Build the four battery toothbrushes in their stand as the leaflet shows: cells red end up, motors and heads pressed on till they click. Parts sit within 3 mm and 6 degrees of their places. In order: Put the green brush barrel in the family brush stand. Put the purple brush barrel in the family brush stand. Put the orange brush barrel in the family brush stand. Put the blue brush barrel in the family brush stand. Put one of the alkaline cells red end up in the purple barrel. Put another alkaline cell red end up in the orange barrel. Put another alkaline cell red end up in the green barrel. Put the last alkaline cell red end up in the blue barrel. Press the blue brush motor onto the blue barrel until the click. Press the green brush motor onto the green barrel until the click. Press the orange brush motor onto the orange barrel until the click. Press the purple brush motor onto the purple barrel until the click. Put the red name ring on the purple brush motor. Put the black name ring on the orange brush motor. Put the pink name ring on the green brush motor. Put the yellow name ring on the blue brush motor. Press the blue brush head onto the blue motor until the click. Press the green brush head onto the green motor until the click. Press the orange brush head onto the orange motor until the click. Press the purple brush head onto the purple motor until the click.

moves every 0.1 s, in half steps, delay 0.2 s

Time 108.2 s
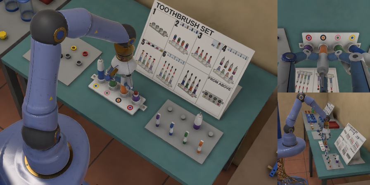C556 R498811475500600500460500592026t500477632i517509632m482510633e448699435

Rm498501500
R500490500
R500472500
R500450500
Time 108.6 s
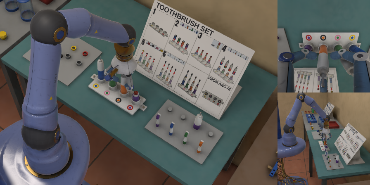C556 R498811475500600500460500592038t500473632i523513632m476513633e448699434

R500430500
R504428500
R508446496
R526466488e498498494
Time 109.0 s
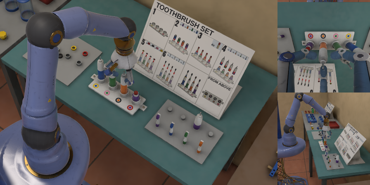C556 R498799475500600500460500592038t500473632i523513632m476513633e446695427

R552476473
R576484461
R592492453
R597498449
